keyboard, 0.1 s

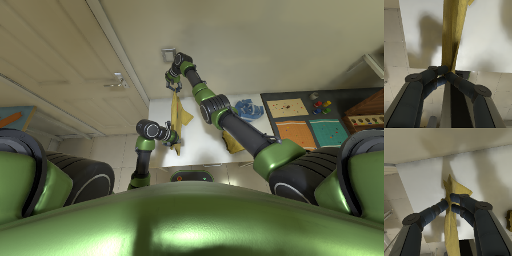R -117 699 596, -1 100 2, 100 1 1, 0, tips 0 -7 141, 12 10 145, -12 10 145. L -113 699 215, -3 100 4, 100 3 1, 0, tips 0 4 141, 12 -8 145, -12 -8 145. Base. Head 0 66. Camera 1724, 0 91 40, 100 0 0

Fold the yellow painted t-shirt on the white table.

R> d6 r3 w3 i1 e1 x1 L> a5 r3 w4 i1 e1 j1
